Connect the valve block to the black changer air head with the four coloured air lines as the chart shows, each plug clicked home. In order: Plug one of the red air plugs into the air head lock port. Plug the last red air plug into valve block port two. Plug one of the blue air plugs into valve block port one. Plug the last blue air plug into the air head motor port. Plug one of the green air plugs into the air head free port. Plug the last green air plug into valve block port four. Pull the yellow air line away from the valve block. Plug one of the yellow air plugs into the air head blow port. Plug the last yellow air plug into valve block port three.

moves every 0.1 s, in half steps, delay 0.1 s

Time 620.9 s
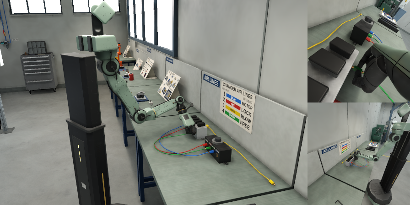C519 R567704669516598511528506404002t523540628i524568632m508554575r486552567e471656648

Rt502512494i503487492
Rt502514493i503485491
Rt502516492i503484490
Rt502517491i502482488
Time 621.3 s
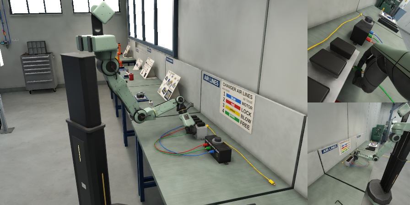C519 R567704668516598510528506404002t524540628i526568632m508554575r486552567e471656648

R507496506500500498500t502518491i501481487
R518498510501504494500t503520490i502479486
R530500513502506492500i504480486
R528500512501504494500
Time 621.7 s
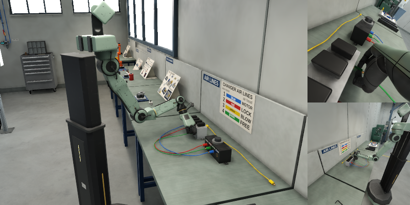C519 R568704669518598510526506404001t522541628i524568632m508554575r486552567e472656649

hold
R509500506t504519490
R502500502
R498500500
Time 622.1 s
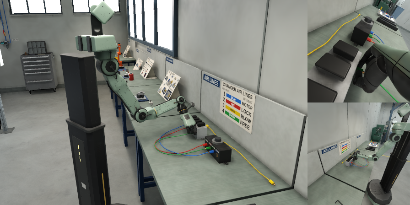C519 R570704670521597511524505403001t521541628i524568632m508554575r486552567e473655649

R496500499
hold
Rt502515492i504483489r500500499
hold
Rt502517491i504481488
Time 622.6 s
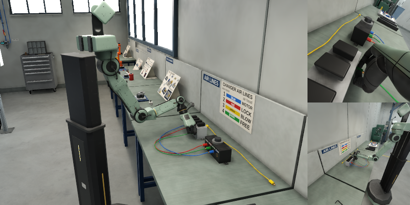C519 R570704670521597511525506403001t522541628i524568632m508554575r486552567e472656649

Rt502513494i503486492
Rt501504498i501496498
Rt500499500i499500500
Ri499501500
Rt499499500
Rt500498500i500501500
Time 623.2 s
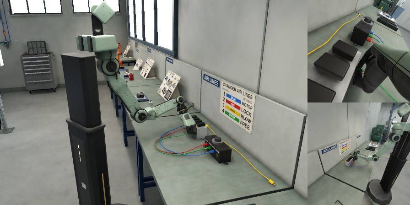C519 R569704669521597511525506403003t522540628i524570632m508554575r486552567e472656649

Rt500496500i500504500
Rt500496500
Rt500498500i500504499
Rt500501500i499503499m500499505r500498505
R500496500t500502500i500501499m500498508r500498506
